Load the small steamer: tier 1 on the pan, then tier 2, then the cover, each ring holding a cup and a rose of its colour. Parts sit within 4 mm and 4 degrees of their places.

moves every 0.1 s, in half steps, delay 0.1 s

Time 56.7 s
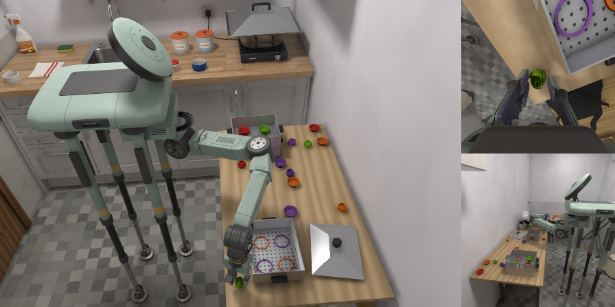C541 R496782409500600500591500458035e519711496

R502414500
R500432500
R500462500
R500488500
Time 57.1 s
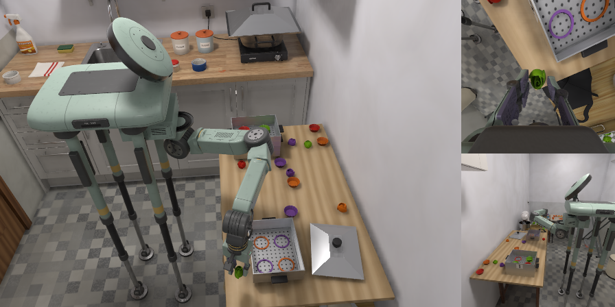C541 R496765409500600500591500459035e517703497

hold
hold
B500501500
B500506500
B500513500
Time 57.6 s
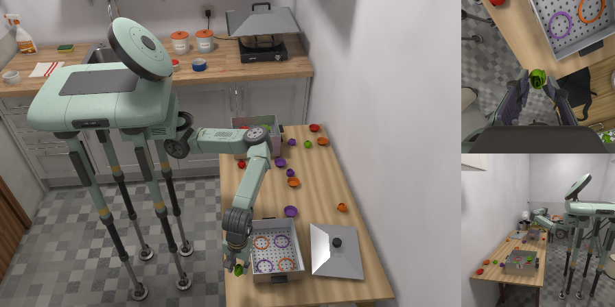C541 R496763409500600500591500459035e517703497

B500520501
B500526501
B500531501
B500536500
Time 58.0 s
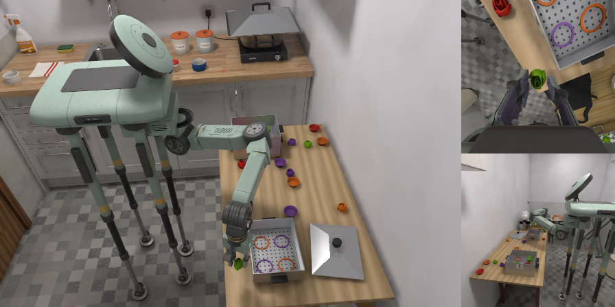C541 R496764417500600500591500459035e517703505

B499539500
B499541500
B500542501
B500543501
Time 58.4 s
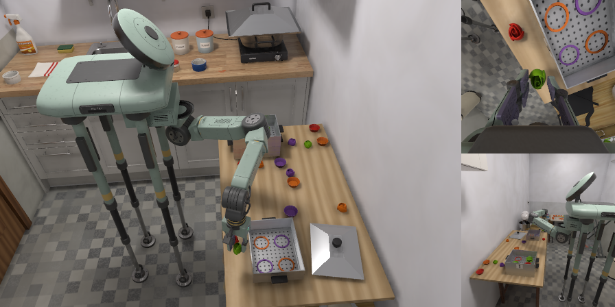C541 R495764432500600500591500459035e516703520

B500541501
B500540501
B500537501
B500533500
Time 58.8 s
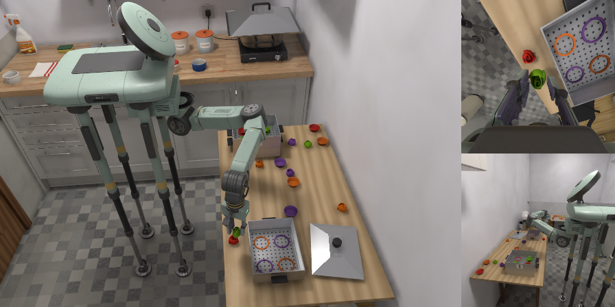C541 R495763450500600500591500459035e515703538

B500528500
B500521500
B500515500
B500508500
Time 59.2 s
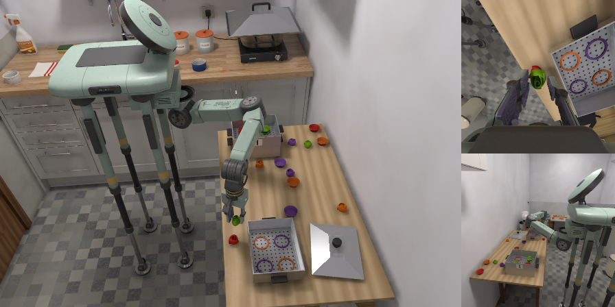C541 R494763462500600500591500459035e515703550

hold
hold
hold
hold
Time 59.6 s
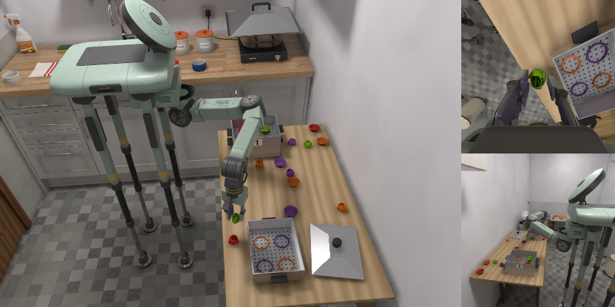C541 R494764464500600500591500459035e515703552

hold
R501476516
R503454536500498500500
R508450568500496500500
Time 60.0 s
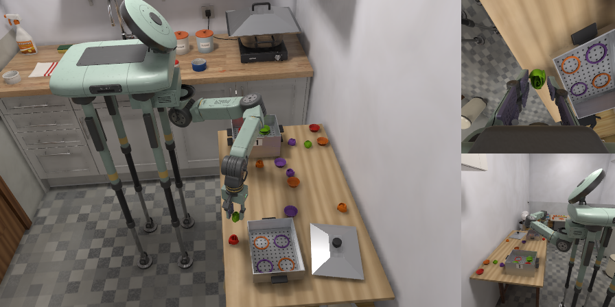C541 R494760466500600500591500459035e515702553

R511466594500492500500
R512478610500490500500e528496605
R512484614502488500500e528516605
R512486616502486502500e520514609
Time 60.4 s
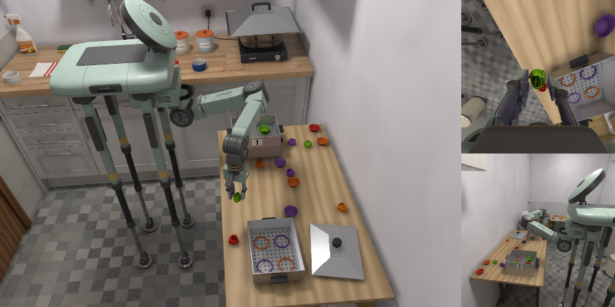C541 R496754485501600499593499464035e519697570

R512488616502486502500e510504614
R510488614502486500500
R512488614502484500500
R512488616502484500500
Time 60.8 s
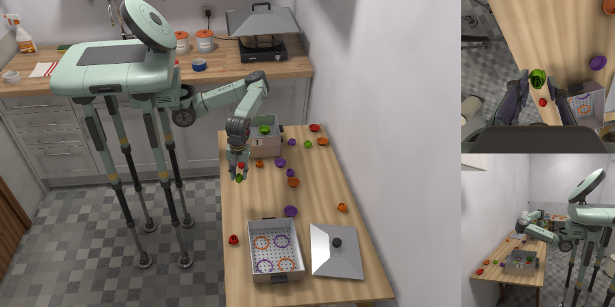C541 R499751508501600499597499474035e521699593

R512488618502484502500
R512488618502484502500
R512488616502484502500e454502621
R512488616502484500500e442500620
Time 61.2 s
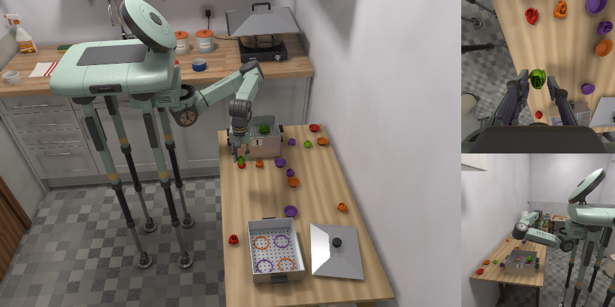C541 R501748533500600499599500485035e516699618

R512488614502484500500
R512488614502484500500
R512488616502486500500
R512488616502488500500e407512601
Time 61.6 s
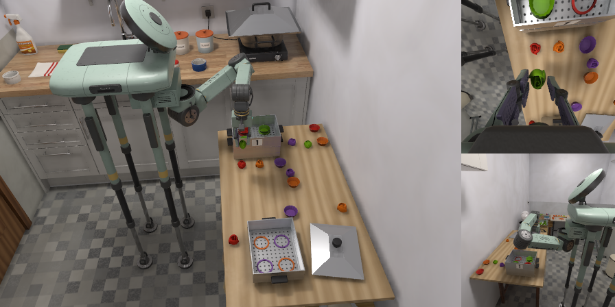C541 R504746556501600500600499497035e503701643

R512490616502488502500e385490596
R512500612502492502500e383496586
R512518610502494500500e381502574
R509548586e410524555
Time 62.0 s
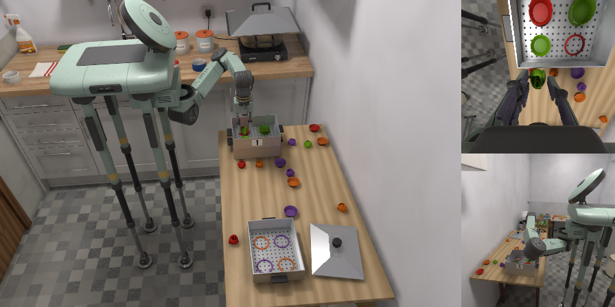C541 R506745580500600500600500503035e482703662

R506570558e445538536
R503568528
R502552510
R500526502500500500500
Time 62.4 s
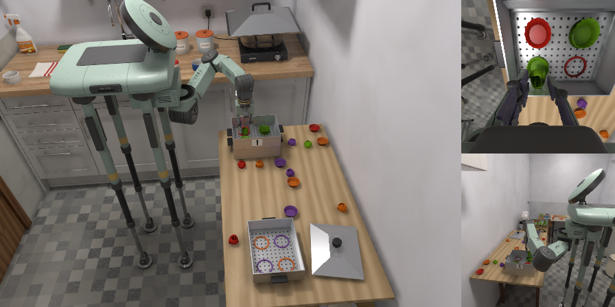C541 R507758590500600500600500504035e468709671

R500510500
hold
hold
R500500500
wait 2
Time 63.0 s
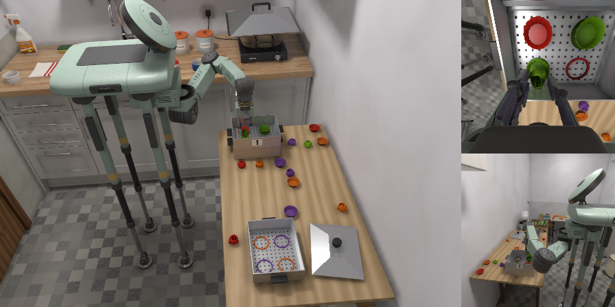C541 R507760591500600500600500504035e468711671

R500520500
R500540502
R500544502
R502534502
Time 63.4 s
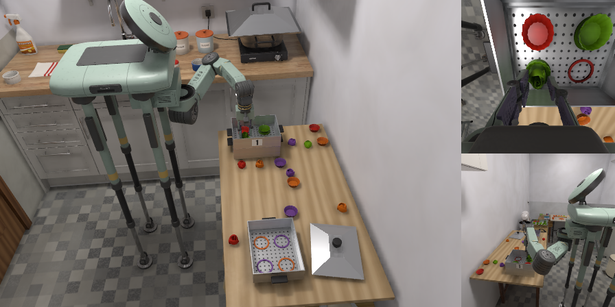C541 R507765591500600500600500504035e468713672

R500524500
R500518500
hold
R500502500500498500513
